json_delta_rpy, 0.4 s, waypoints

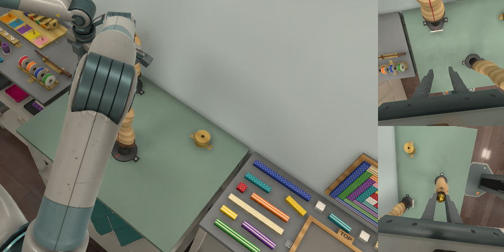R 559 9 335, 0 0 -100, -100 3 0, 25. L 608 209 238, 0 0 -100, 1 -100 0, 47. Base. Camera 51 -503 1199, 52 27 -81, 60 -79 13

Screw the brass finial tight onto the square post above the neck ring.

{"right": {"position": {"x": -0.1, "y": 0.3, "z": 0.2}, "rotation": {"roll": -0.1, "pitch": 0.1, "yaw": 0.0}, "grip": 0.31}, "left": {"position": {"x": 0.0, "y": -0.1, "z": 0.0}, "rotation": {"roll": 0.1, "pitch": -0.1, "yaw": 0.0}}, "base": {"forward": -0.1, "left": -0.1, "turn_left": 0.0}}
